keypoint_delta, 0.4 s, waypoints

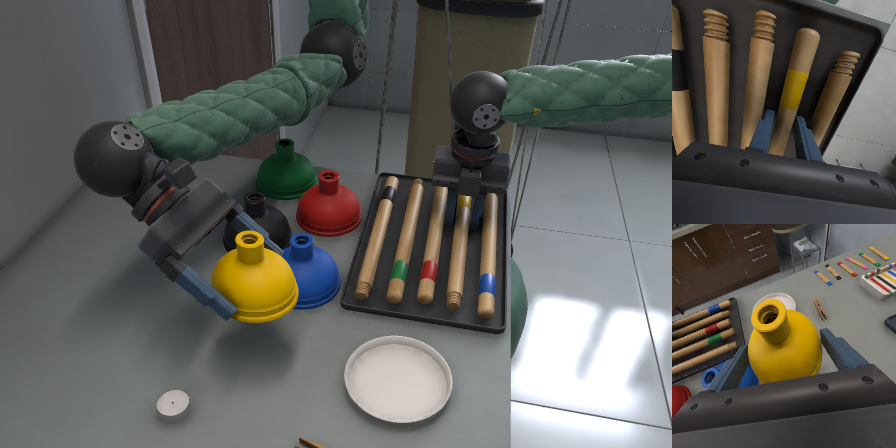R -100 504 544, 74 58 -35, -43 0 -90, 97. L 207 615 806, 0 100 0, 98 0 -21, 28. Camera 632, 0 61 79, 100 0 0

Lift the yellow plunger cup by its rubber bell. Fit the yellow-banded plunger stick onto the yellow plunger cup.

R500500500498500496502500504 L501498500472500505527500493
